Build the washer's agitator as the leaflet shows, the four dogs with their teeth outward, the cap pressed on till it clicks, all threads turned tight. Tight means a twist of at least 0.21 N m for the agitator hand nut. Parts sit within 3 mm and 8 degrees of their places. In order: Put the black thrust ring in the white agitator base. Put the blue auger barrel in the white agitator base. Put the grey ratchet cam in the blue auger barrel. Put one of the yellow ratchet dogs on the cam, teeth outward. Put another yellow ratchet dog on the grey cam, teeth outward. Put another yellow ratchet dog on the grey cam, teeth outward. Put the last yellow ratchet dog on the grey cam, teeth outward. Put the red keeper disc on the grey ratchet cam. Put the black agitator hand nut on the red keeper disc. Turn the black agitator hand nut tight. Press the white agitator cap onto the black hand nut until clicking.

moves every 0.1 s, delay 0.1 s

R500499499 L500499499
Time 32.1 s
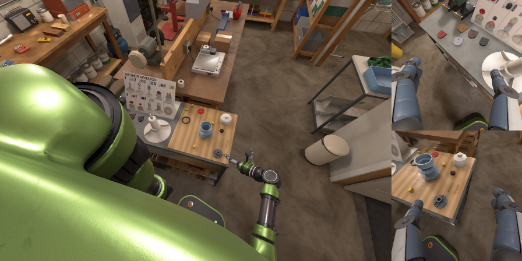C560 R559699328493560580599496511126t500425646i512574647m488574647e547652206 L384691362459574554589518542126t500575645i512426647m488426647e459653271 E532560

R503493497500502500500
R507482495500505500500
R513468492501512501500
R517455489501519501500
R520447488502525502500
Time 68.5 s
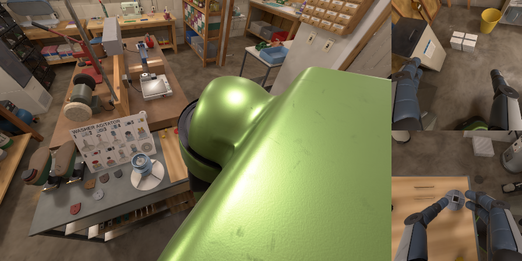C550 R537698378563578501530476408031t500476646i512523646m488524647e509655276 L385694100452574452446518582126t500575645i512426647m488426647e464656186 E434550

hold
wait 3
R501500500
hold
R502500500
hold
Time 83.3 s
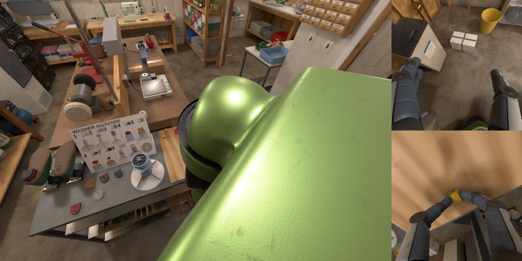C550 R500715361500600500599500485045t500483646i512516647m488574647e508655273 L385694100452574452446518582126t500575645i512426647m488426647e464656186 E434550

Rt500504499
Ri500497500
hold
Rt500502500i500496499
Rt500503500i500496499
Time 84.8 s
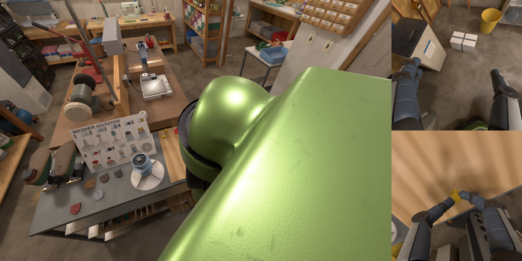C550 R500707366505600509600495497038t500488645i512513647m488574647e508655274 L385694100452574452446518582126t500575645i512426647m488426647e464656187 E434550

R486466545525459484500
R480466545526456484500
R474466542526455484500
R468465539525454484500
R463465534524453484500
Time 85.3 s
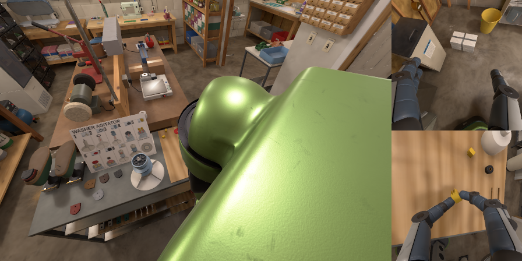C550 R493693384510587548582466546038t500488645i512513647m488574647e509656281 L385694100452574452446518582126t500575645i512426647m488426647e464656186 E434550

R459465530523453484500
R454465525522452484500
R450466519522452483500
R447467513521452483500
R446469507520452483500
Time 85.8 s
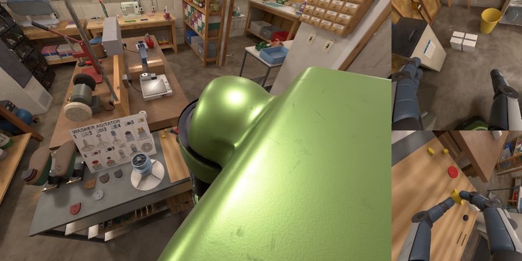C550 R475678396486568572529433568038t500488645i512513647m488574647e508656288 L385694100452574452446518582126t500575645i512426647m488426647e464656186 E434550

R445471500518451482500
R444473495518451482500
R445476489517451481500
R446478484516451481500
R449481478515451480500
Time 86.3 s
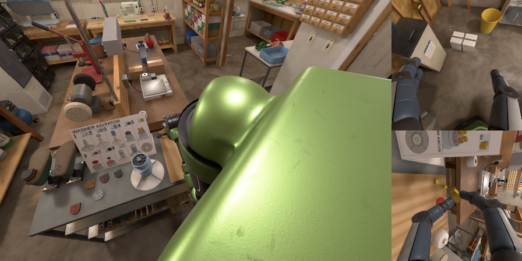C550 R451667396453557567467418547038t500488645i512513647m488574647e505655294 L385694100452574452446518582126t500575645i512426647m488426647e464656186 E434550

R452483473514452479500
R456486469514452478500
R460489467513452477500
R465491465512452476500
R470493463512452475500
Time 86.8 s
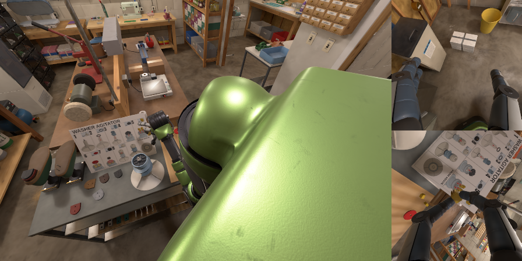C550 R432661384435565539428431494038t500488645i512513647m488574647e500654299 L385694100452574452446518582126t500575645i512426647m488426647e464656186 E434550

R475494462511452474500
R480495461511453473500
R485496462510454472500
R490497462509454471500
R495497464509455470500
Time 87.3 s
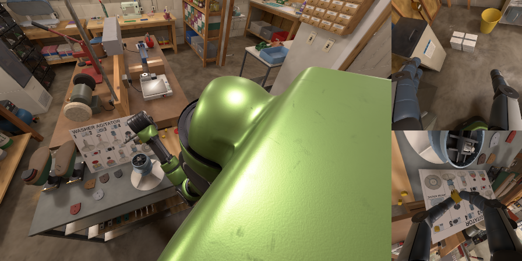C550 R422660368447584509432464436038t500488645i512513647m488574647e493653301 L385694100452574452446518582126t500575645i512426647m488426647e464656186 E434550

R500497466508456469500
R503498469508459470500
R506500473506463471500
R508505478505470475500
R508511483503477481500
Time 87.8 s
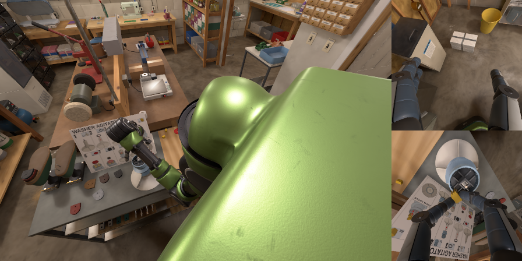C550 R423660355485599499471494404038t500488645i512513647m488574647e487652300 L385694100452574452446518582126t500575645i512426647m488426647e464656186 E434550

R507513489501485488500
R505510494
R503505497500497497500
hold
R501500500
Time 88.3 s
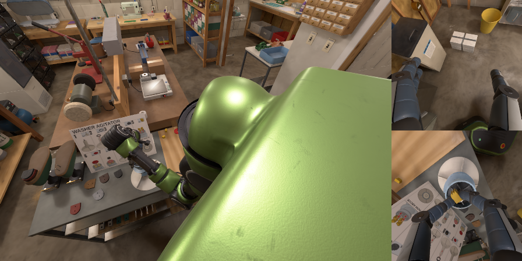C550 R425664351500600499488499401038t500488645i512513647m488574647e487652298 L385694100452574452446518582126t500575645i512426647m488426647e464656186 E434550

hold
R501500501
R501505501497501499500
R500512502495501498500
R500517502494501498500
R500518502
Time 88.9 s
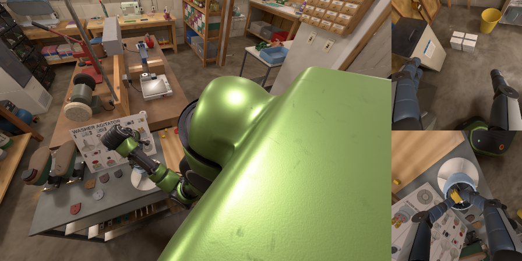C550 R425665351501600497487497401038t500488645i512513647m488574647e487652298 L385694100452574452446518582126t500575645i512426647m488426647e464656186 E434550

R500516501
R501513500
R501509500
R501507500500499500500
R500507500500497500500
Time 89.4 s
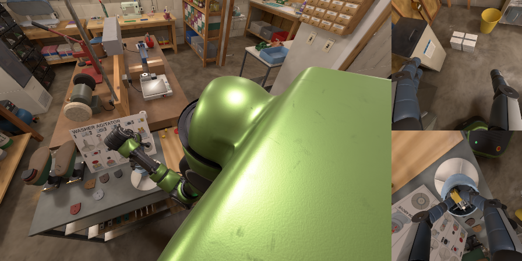C550 R425671352503600493486494401038t500488645i512513647m488574647e488653298 L385694100452574452446518582126t500575645i512426647m488426647e464656186 E434550

R501506500500495500500
R501504499
hold
hold
R501500500
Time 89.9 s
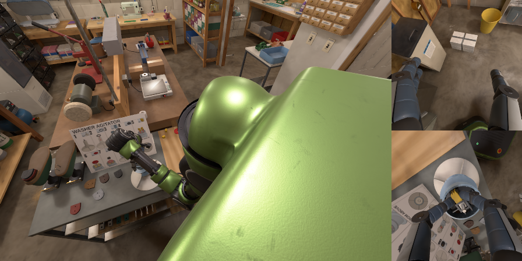C550 R425674351503600493491494401038t500488645i512513647m488574647e489653297 L385694100452574452446518582126t500575645i512426647m488426647e464656186 E434550

hold
hold
Rt500498499i500502500
hold
Rt500498499
Rt500497500i500502500
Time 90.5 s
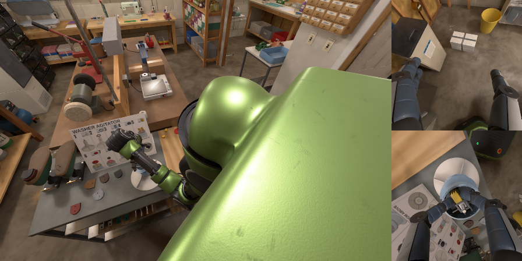C550 R425674351503600493491494401041t500486644i512515647m488574647e489653297 L385694100452574452446518582126t500575645i512426647m488426647e464656186 E434550

Rt500498501i500501500
Rt500499501i500499500
Ri500499500
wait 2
R502487499
R503474500
R508463504500499500500
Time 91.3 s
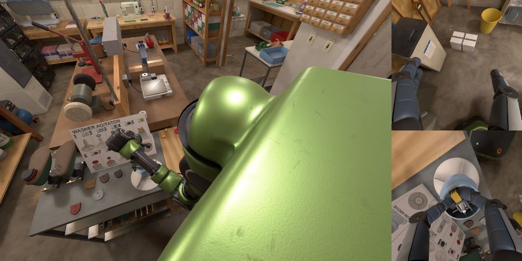C550 R425673351503600493491494401043t500484645i512515647m488574647e489653297 L385694100452574452446518582126t500575645i512426647m488426647e464656186 E434550

R513462512500498500500t500499500i500501500
R519471530500497500500
R523485548501496500500
R524502565501495501500
R524516574502494501500
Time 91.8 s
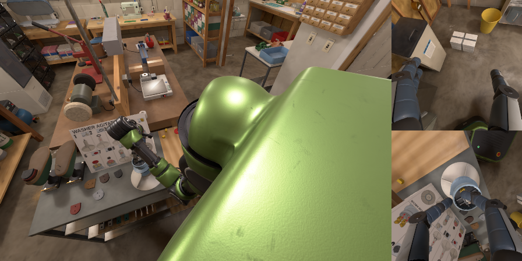C550 R430661359503600494494494400044t500483645i512515647m488574647e485651303 L385694100452574452446518582126t500575645i512426647m488426647e464656187 E434550

R521528577502493501500
R518536577503493501500
R515543574503492502500
R512547572503492502500
R508552568503493502500
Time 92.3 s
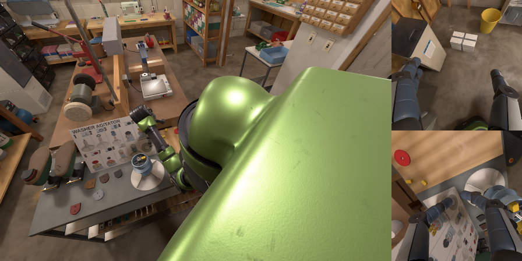C550 R437671389502600496503496400044t500483645i512516647m488574647e487649313 L385694100452574452446518582126t500575645i512426647m488426647e464656186 E434550

R504555564503494502500
R500556556503495502500
R496554546502495502500
R494546533
R493536522502498501500
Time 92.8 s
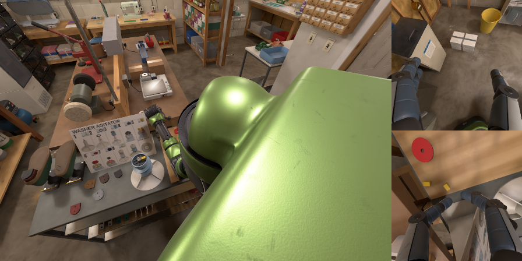C550 R439695416501600498513498401044t500483645i512516647m488574647e484642327 L385694100452574452446518582126t500575645i512426647m488426647e464656186 E434550

R495523511
hold
hold
R500500499
hold
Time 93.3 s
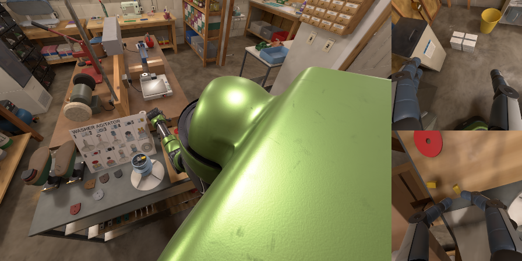C550 R437703420500600499514499401044t500483645i512516647m488574647e483641329 L385694100452574452446518582126t500575645i512426647m488426647e464656186 E434550

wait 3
R500499499
hold
hold
R500508499
R500518499500499500500
R500526499
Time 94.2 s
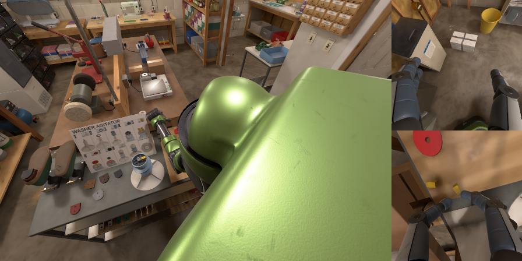C550 R437704420500600499514499401044t500483645i512516647m488574647e483641329 L385694100452574452446518582126t500575645i512426647m488426647e464656186 E434550

R500528499
R501524500
R501519499
R501511499
hold
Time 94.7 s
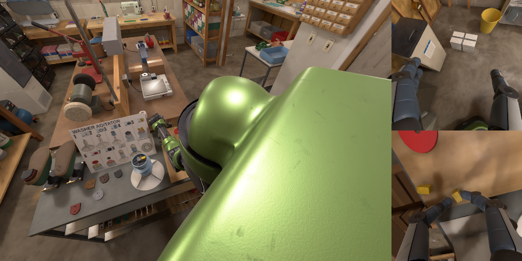C550 R437714420500600499515499401044t500483645i512516647m488574647e482639330 L385694100452574452446518582126t500575645i512426647m488426647e464656186 E434550

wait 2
Rt500502501i500497500
hold
Rt500502501
Rt500503500i500497500
hold
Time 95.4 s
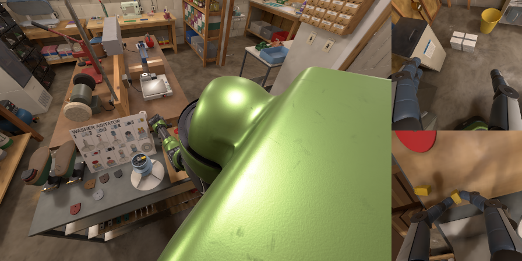C550 R437715420500600499515499401042t500485646i512513647m488574647e482639331 L385694100452574452446518582126t500575645i512426647m488426647e464656186 E434550

Rt500503499i500498499
Rt500504499i500497499
Rt500505498
Rt500505498i500496498
Rt500505498
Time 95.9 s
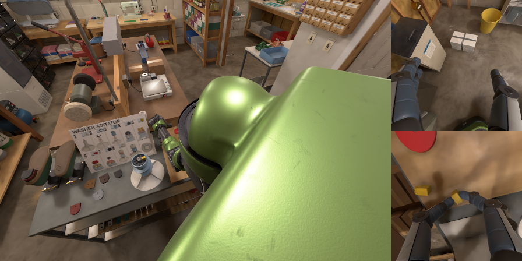C550 R437715420500600499515499401039t500488645i512513647m488574647e482639331 L385694100452574452446518582126t500575645i512426647m488426647e464656186 E434550

hold
Rt500503499
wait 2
R502487498
R503473496
R507455488500501500500
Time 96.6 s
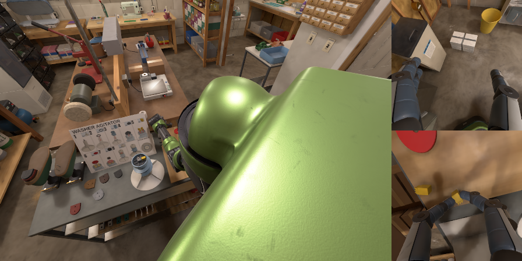C550 R437713420500600499515499401038t500489645i512514647m488574647e482640330 L385694100452574452446518582126t500575645i512426647m488426647e464656186 E434550

R509442478500502500500
R510436466500503500500
R509433457500504500500
R507435449499505500500
R505439443499505500500
